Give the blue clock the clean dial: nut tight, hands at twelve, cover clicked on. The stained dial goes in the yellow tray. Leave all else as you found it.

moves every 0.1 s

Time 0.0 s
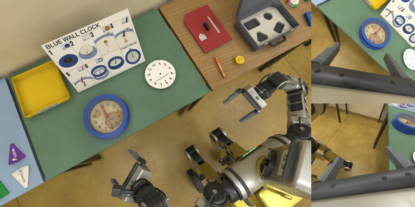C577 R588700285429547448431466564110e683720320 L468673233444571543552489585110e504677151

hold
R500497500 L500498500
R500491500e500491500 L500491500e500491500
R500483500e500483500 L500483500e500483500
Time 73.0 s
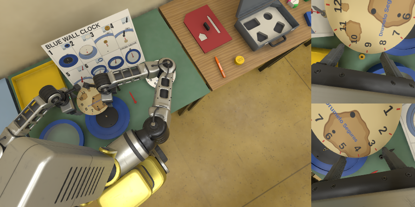C577 R441726314490600499488500599090e512690336 L400725303509600503540499408090e351680245

R495499484 L500500486
R492499471 L497500473
R491499460e473495503 L496499461
R490499453e465494502 L495499454
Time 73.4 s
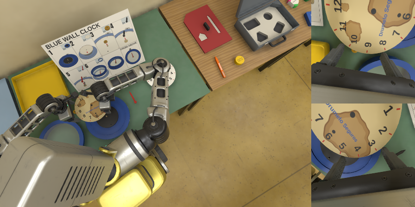C577 R439726305490600499488500599090e504690337 L398726294509600503540500408090e345680237

R488499450e457493500 L493499452
R481499452499498501500e449490496 L486499454500500499500
R474499459e447493491 L479499459
R463500476 L468500477
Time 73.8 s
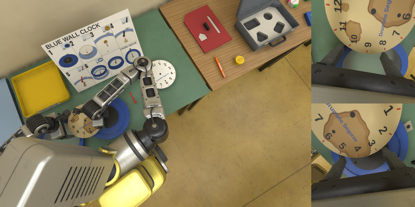C577 R430726283491600500488499599090e483687336 L390725272509600504541500409090e337680217

R454499496 L459500497
R451499511 L456500513
R453499521 L458500522500500499500
R455499527 L460500528
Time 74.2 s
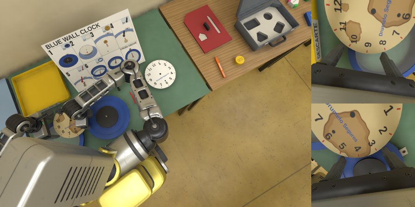C577 R411726287491600499487500599090e472685332 L371725276509600503541499409090e336680209

R456499530 L461499532
R458498531 L463499533
R459498532 L464499534
R459498533500499502500 L464499535
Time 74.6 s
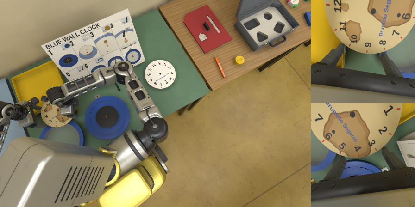C577 R394726301491600499487500599090e465683329 L353725290509600503541499409090e338680218

R460499533 L465500535
R460499533 L465500535
R460499533 L465499535
R463499529 L468499532
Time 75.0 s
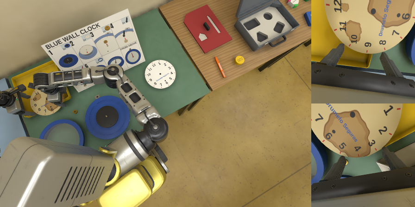C577 R378726317491600498487501599090e454680323 L337726305510599503541499409090e343678233

R467498526 L472499528
R474498520 L479499522501500500500
R481499514 L486499516
R488498508 L493499510
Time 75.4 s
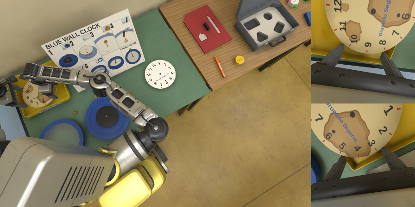C577 R368726326491600498486501599090e443676312 L327726314510599503542499409090e352675247

hold
R496499500 L501499503
L502499502
hold
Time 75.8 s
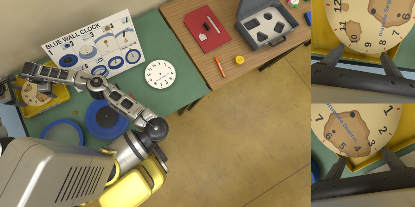C577 R366726327491600499486500599090e441675310 L326726315509600503542499409090e353674249

hold
R498500499 L503501502
R498503499 L503504502
R498508499 L503509502
